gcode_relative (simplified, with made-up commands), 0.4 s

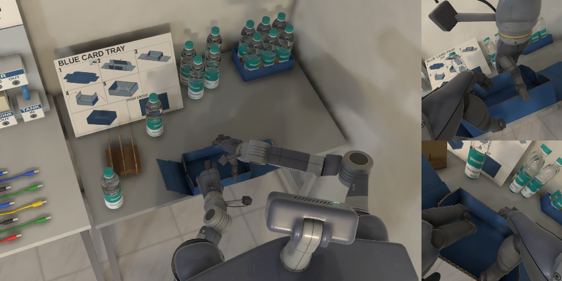R 562 6 52, -5 13 -99, 97 23 -2, 96, tips 15 -34 109, 21 126 110, 4 126 111, -13 123 111, -29 118 92. L 499 54 66, 50 -22 -84, -86 -15 -48, 72, tips 15 -3 124, 24 -91 126, 6 -90 125, -10 -40 66, -22 -39 59. Base. Camera -326 345 1635, 52 -16 -84, -20 -98 7

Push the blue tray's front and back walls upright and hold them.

T1 G91 G1 X0.1 Y-0.3 Z-0.1
T2 G91 G1 X-27.5 Y8.8 Z13.1 A2.2 B1.4 C-6.9 S47.1
T2 M100 (thumb) 0.1 -14.0 0.1
T2 M100 (index) 0.0 12.5 0.0
T2 M100 (middle) 0.0 15.3 0.1
